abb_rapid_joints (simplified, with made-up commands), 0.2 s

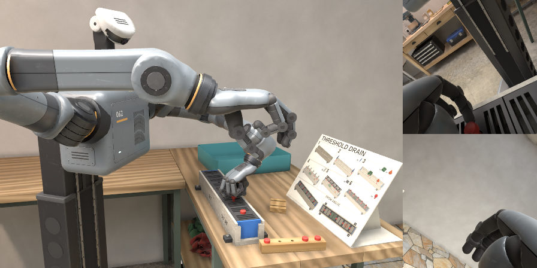R joints 51 117 -41 117 124 -24 -8, 588 -344 426, 45 22 -87, 79 37 50, 31, tips 17 23 124, 26 71 124, 6 70 124, -13 40 66. L joints 44 69 -52 113 114 -83 -88, 417 185 89, -1 -2 -100, 71 71 -2, 5, tips 16 -30 108, 25 -58 110, 6 -45 64, -14 -43 56. Torso joints 685. Base. Camera 645 -904 565, -30 93 -21, 95 31 0
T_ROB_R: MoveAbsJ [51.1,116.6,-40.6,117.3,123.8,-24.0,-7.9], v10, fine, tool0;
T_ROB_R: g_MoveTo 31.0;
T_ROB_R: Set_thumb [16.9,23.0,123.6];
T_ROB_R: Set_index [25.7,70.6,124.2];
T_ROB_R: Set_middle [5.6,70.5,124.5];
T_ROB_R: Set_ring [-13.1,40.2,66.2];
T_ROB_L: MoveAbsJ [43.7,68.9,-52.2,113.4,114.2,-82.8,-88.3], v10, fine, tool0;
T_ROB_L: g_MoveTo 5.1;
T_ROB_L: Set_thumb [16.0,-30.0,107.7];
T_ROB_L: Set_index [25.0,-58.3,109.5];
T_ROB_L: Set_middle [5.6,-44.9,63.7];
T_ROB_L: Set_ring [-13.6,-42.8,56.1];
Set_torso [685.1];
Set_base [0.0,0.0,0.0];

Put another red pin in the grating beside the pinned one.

T_ROB_R: MoveAbsJ [51.0,116.4,-40.5,117.1,123.5,-24.1,-7.7], v10, fine, tool0;
T_ROB_R: Set_thumb [17.1,23.2,123.6];
T_ROB_R: Set_index [25.1,69.9,124.1];
T_ROB_R: Set_middle [5.6,70.8,124.4];
T_ROB_R: Set_ring [-13.3,40.0,66.0];
T_ROB_L: MoveAbsJ [43.3,68.2,-52.7,112.7,113.5,-82.5,-88.8], v40, fine, tool0;
T_ROB_L: g_MoveTo 0.0;
T_ROB_L: Set_thumb [18.3,-39.9,104.4];
T_ROB_L: Set_index [24.0,-48.5,104.2];
T_ROB_L: Set_middle [5.6,-45.0,63.7];
T_ROB_L: Set_ring [-13.6,-42.8,56.0];
